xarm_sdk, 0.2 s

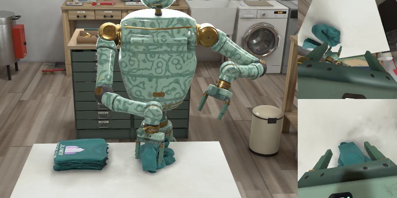R 494 -62 846, 23 -10 -97, -40 -92 0, 96. L 359 221 1003, 35 -44 -82, 78 63 0, 110. Base. Camera 2116 -125 1803, -92 4 -38, 4 100 1
right.set_servo_cartesian([494.0, -61.8, 846.0, -179.9, -14.6, -23.8])
right.set_gripper_position(740)
left.set_servo_cartesian([359.3, 220.8, 1002.6, -179.9, 34.5, 128.8])
left.set_gripper_position(850)
base.move(0.0, 0.0, 0.0)

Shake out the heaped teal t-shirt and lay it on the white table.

right.set_servo_cartesian([496.2, -61.3, 828.6, -179.7, -14.6, -23.8])
left.set_servo_cartesian([359.0, 220.7, 1002.6, -179.9, 34.5, 128.8])
